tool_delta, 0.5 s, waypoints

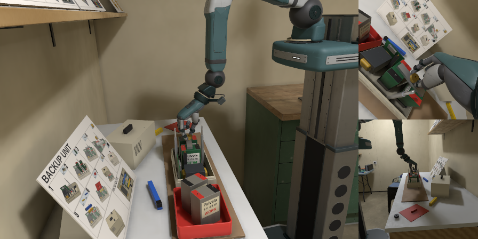R 15 440 1016, 0 100 1, -97 0 -26, 1, tips 3 37 124, 29 60 125, 7 45 69. Camera 587, -2 35 94, 100 5 0

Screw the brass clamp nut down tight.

R500500500500501501499t514507496i491491495m500500499
